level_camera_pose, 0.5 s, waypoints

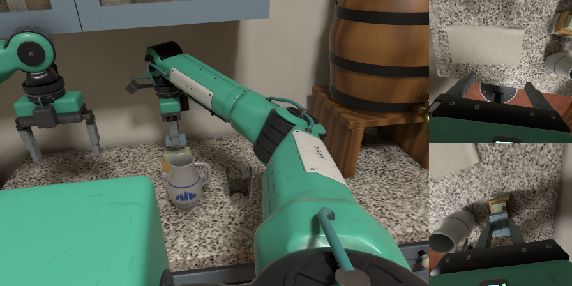R -126 406 740, 1 100 0, -11 0 99, 35. L -320 327 551, 0 100 0, 99 0 10, 110. Camera 527, -3 50 86, 100 5 0
R469602435501600500489500599035 L420582388500600500599500510110

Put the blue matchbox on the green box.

R468602435500600500490500599027
